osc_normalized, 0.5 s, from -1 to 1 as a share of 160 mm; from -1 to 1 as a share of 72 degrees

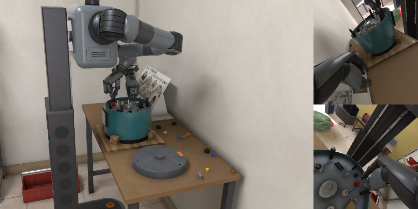R 165 124 215, 0 1 -100, -97 -25 -1, 0, tips 17 40 124, 24 51 125, 6 44 75, -13 40 66. L 331 330 133, 0 0 -100, -17 99 0, 22, tips 17 -28 123, 25 -66 124, 6 -66 124, -13 -41 67. Base. Camera -178 -1300 682, 37 87 -33, 93 -37 5

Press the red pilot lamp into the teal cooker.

[0.006, -0.037, -0.185, -0.006, -0.004, 0.007, 0.99, -0.001, 0.001, 0.002, -0.001, -0.004, 0.002, 0.000, 0.000, -0.028, 0.000, 0.000, -0.028, 0.000, 0.000, 0.000, 0.000, 0.000, 0.000, 0.53, 0.000, 0.000, 0.000, 0.000, 0.000, 0.000, 0.000, 0.000, 0.000, 0.000, 0.000, 0.000, 0.000, 0.000, 0.000]
